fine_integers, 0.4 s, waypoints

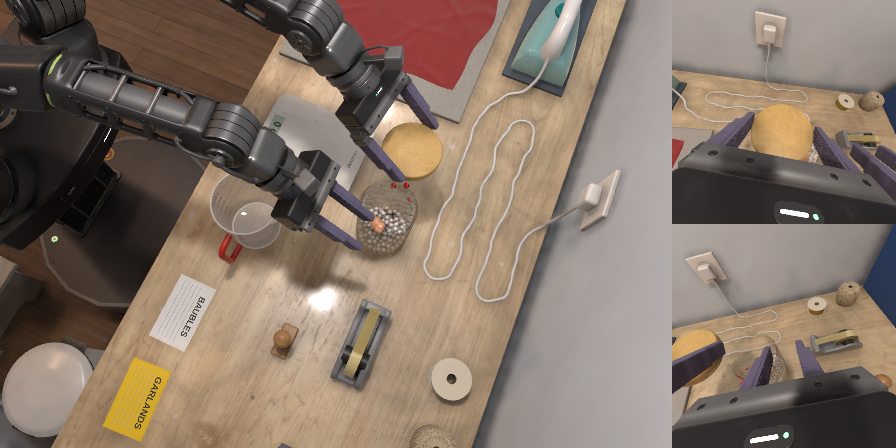R 759 28 205, 72 1 -69, 2 -100 0, 40. L 786 185 220, 70 -10 -71, -14 -99 0, 98. Camera 823 -202 1015, -12 26 -96, 91 41 0
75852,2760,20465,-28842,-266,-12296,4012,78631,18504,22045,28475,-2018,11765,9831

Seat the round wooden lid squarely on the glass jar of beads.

74657,-6425,20286,-28869,-263,-12286,4012,78599,12065,21360,28460,-2005,11807,8847
